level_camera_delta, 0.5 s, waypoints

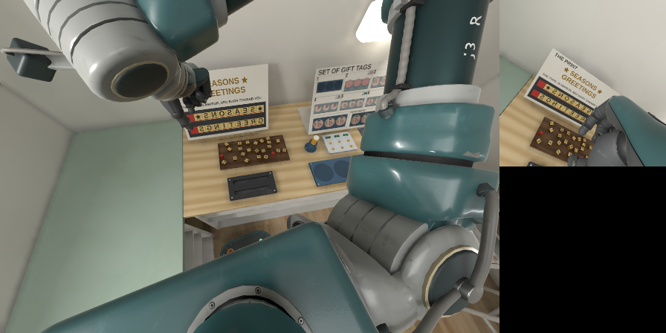R -126 268 248, 0 100 0, -5 0 100, 17, tips 15 25 124, 15 69 126, 7 43 75, -10 40 66, -21 39 59. Base. Head -20 64. Camera 1521, 0 90 44, 100 0 0

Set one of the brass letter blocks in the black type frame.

R550659583500517500501t500500500i500501499m500500500r500500500l500500501
